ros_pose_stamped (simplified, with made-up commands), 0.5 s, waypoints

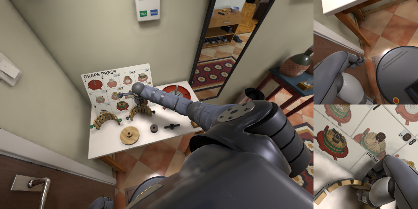R 564 -275 70, -21 9 -97, 89 -39 -23, 9, tips 15 29 124, 15 63 126, 6 43 74, -10 40 66, -22 39 60. L 178 127 60, -48 -8 -87, -87 13 47, 96, tips 15 12 123, 21 -106 124, 4 -106 125, -13 -107 122, -28 -104 102. Base. Head -39 53. Camera 97 -64 742, 47 -37 -80, -63 -78 -1
right_pose: {position: {x: 0.5644, y: -0.2749, z: 0.0703}, orientation: {x: -0.831, y: -0.544, z: 0.061, w: 0.096}}
right_gripper: {position: 0.0087}
right_thumb: {thumb_x: 0.0153, thumb_y: 0.0293, thumb_z: 0.1245}
right_index: {index_x: 0.0154, index_y: 0.0626, index_z: 0.1257}
right_middle: {middle_x: 0.0064, middle_y: 0.0435, middle_z: 0.0741}
right_ring: {ring_x: -0.0098, ring_y: 0.0401, ring_z: 0.0661}
right_little: {little_x: -0.0215, little_y: 0.0389, little_z: 0.0595}
left_pose: {position: {x: 0.1783, y: 0.1270, z: 0.0596}, orientation: {x: 0.647, y: -0.720, z: -0.135, w: 0.211}}
left_gripper: {position: 0.0960}
left_thumb: {thumb_x: 0.0151, thumb_y: 0.0120, thumb_z: 0.1231}
left_index: {index_x: 0.0211, index_y: -0.1057, index_z: 0.1242}
left_middle: {middle_x: 0.0040, middle_y: -0.1063, middle_z: 0.1253}
left_ring: {ring_x: -0.0125, ring_y: -0.1069, ring_z: 0.1216}
left_little: {little_x: -0.0281, little_y: -0.1044, little_z: 0.1022}
base: {forward: 0.0000, left: 0.0000, turn_left: 0.000}
head: {pan: -0.679, tilt: 0.924}

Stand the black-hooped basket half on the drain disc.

right_pose: {position: {x: 0.5660, y: -0.2722, z: 0.0663}, orientation: {x: -0.832, y: -0.544, z: 0.061, w: 0.095}}
right_gripper: {position: 0.0000}
right_thumb: {thumb_x: 0.0153, thumb_y: 0.0348, thumb_z: 0.1237}
right_index: {index_x: 0.0162, index_y: 0.0549, index_z: 0.1251}
right_middle: {middle_x: 0.0064, middle_y: 0.0434, middle_z: 0.0734}
right_ring: {ring_x: -0.0098, ring_y: 0.0403, ring_z: 0.0664}
right_little: {little_x: -0.0213, little_y: 0.0388, little_z: 0.0595}
left_pose: {position: {x: 0.1797, y: 0.1294, z: 0.0591}, orientation: {x: 0.646, y: -0.720, z: -0.136, w: 0.212}}
left_middle: {middle_x: 0.0040, middle_y: -0.1062, middle_z: 0.1253}
